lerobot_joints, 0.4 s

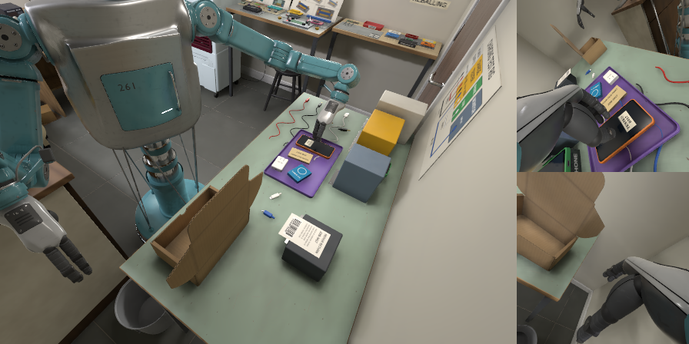R joints 36 20 0 112 30 -104 -2, 518 -279 152, 0 0 -100, 97 25 0, 96, tips 15 -12 123, 21 106 124, 4 106 125. L joints 26 61 -2 67 94 -91 -82, 424 513 63, 0 0 -100, -42 91 0, 21, tips 15 -29 124, 22 -64 126, 4 -65 125. Torso joints 328. Base. Camera 876 -109 644, -53 41 -74, 55 83 7
{"right_j1.pos": 36.5, "right_j2.pos": 20.4, "right_j3.pos": 0.2, "right_j4.pos": 112.4, "right_j5.pos": 29.6, "right_j6.pos": -103.9, "right_j7.pos": -1.6, "right_grip.pos": 100, "right_thumb_x.pos": 15.0, "right_thumb_y.pos": -12.0, "right_thumb_z.pos": 123.1, "right_index_x.pos": 21.2, "right_index_y.pos": 105.6, "right_index_z.pos": 124.3, "right_middle_x.pos": 4.1, "right_middle_y.pos": 106.3, "right_middle_z.pos": 125.3, "left_j1.pos": 25.9, "left_j2.pos": 60.6, "left_j3.pos": -2.5, "left_j4.pos": 67.4, "left_j5.pos": 93.6, "left_j6.pos": -90.6, "left_j7.pos": -81.5, "left_grip.pos": 21, "left_thumb_x.pos": 15.2, "left_thumb_y.pos": -29.4, "left_thumb_z.pos": 124.4, "left_index_x.pos": 21.5, "left_index_y.pos": -64.5, "left_index_z.pos": 126.2, "left_middle_x.pos": 4.3, "left_middle_y.pos": -65.4, "left_middle_z.pos": 125.3, "t1.pos": 328.1, "forward.pos": 0.0, "left.pos": 0.0, "turn_left.pos": 0.0}

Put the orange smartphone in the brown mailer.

{"right_j1.pos": 36.5, "right_j2.pos": 20.4, "right_j3.pos": 0.2, "right_j4.pos": 112.4, "right_j5.pos": 29.6, "right_j6.pos": -103.9, "right_j7.pos": -1.6, "right_grip.pos": 100, "right_thumb_x.pos": 15.0, "right_thumb_y.pos": -12.0, "right_thumb_z.pos": 123.1, "right_index_x.pos": 21.2, "right_index_y.pos": 105.6, "right_index_z.pos": 124.3, "right_middle_x.pos": 4.0, "right_middle_y.pos": 106.3, "right_middle_z.pos": 125.3, "left_j1.pos": 25.2, "left_j2.pos": 59.8, "left_j3.pos": -2.6, "left_j4.pos": 67.0, "left_j5.pos": 93.2, "left_j6.pos": -89.7, "left_j7.pos": -82.3, "left_grip.pos": 77, "left_thumb_x.pos": 15.0, "left_thumb_y.pos": -1.3, "left_thumb_z.pos": 124.5, "left_index_x.pos": 21.5, "left_index_y.pos": -92.2, "left_index_z.pos": 125.8, "left_middle_x.pos": 4.3, "left_middle_y.pos": -92.5, "left_middle_z.pos": 125.4, "t1.pos": 328.1, "forward.pos": -0.2, "left.pos": -0.1, "turn_left.pos": 0.0}
